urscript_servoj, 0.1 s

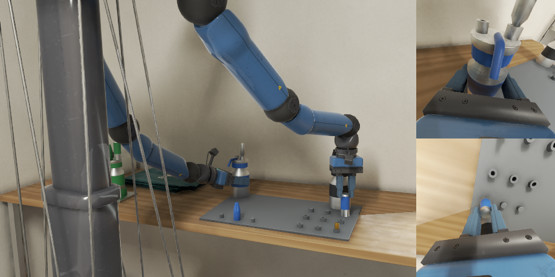R joints 21 39 41 0 -80 -50, 605 -422 924, 0 0 -100, -48 88 0, 26. L joints -17 19 42 137 -19 38, 657 -15 915, 83 -49 -26, -51 -86 0, 71. Torso joints 830. Base. Camera -775 -730 1338, 85 51 -16, 51 -86 -3
servoj([0.3744, 0.6861, 0.7148, -0.0011, -1.4035, -0.8714]) # right
rq_move(185) # right
servoj([-0.3022, 0.3272, 0.7285, 2.3906, -0.3278, 0.6576]) # left
rq_move(62) # left
set_torso([0.830])
set_base([0.000, 0.000, 0.0000])

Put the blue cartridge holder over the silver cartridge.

servoj([0.3743, 0.6822, 0.7338, -0.0010, -1.4191, -0.8714]) # right
rq_move(210) # right
servoj([-0.3027, 0.3298, 0.7244, 2.3923, -0.3275, 0.6555]) # left
rq_move(93) # left
set_base([0.000, 0.000, 0.0002])
